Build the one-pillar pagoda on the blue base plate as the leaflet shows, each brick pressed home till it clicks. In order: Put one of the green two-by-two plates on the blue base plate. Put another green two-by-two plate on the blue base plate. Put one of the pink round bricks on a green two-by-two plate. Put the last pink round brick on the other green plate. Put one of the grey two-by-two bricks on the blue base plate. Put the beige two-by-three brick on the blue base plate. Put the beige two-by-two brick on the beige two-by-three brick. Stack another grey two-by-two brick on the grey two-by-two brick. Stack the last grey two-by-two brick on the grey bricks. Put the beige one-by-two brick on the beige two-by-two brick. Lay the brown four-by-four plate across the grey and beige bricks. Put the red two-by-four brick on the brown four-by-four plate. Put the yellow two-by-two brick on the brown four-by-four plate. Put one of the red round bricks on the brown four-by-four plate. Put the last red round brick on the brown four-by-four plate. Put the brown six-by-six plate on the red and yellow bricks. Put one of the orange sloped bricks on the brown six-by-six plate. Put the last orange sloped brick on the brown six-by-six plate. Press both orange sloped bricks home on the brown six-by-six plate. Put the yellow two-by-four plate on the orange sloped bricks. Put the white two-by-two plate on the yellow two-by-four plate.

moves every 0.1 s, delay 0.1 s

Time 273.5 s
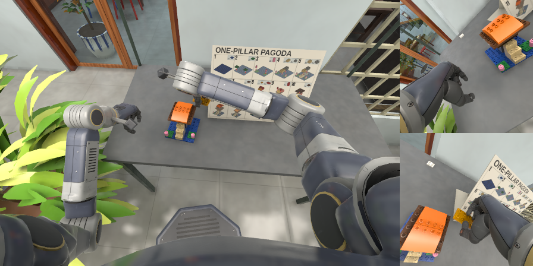C559 R502626357501600500539500592008t517531606i518562608m506544568r490542560l478540554e568591314 L440640339501600501476502403023t515480625i515427625m506457574r490460566l478461559e425628247

R458506490500487500500e474499503
R474508493501492500500e484500501
R490509496
R499507499
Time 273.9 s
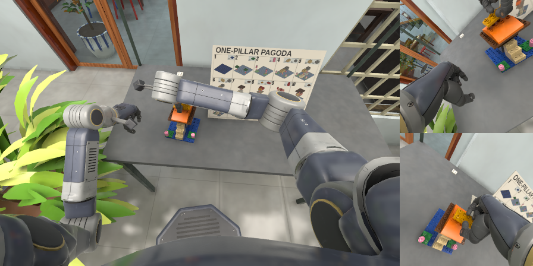C559 R486629354501600501523499597008t517531606i518562608m506544568r490542560l478540554e556590316 L440640339501600501476502403023t515480625i515427625m506457574r490460566l478461559e425628247

R501503500500500501500
hold
hold
hold
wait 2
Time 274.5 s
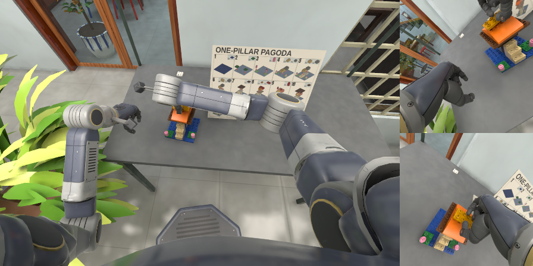C559 R486630354500600501523499597008t517531606i518562608m506544568r490542560l478540554e556591316 L440640339501600501476502403023t515480625i515427625m506457574r490460566l478461559e425628247

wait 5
R502499499
hold
hold
hold
R501502498499500501500
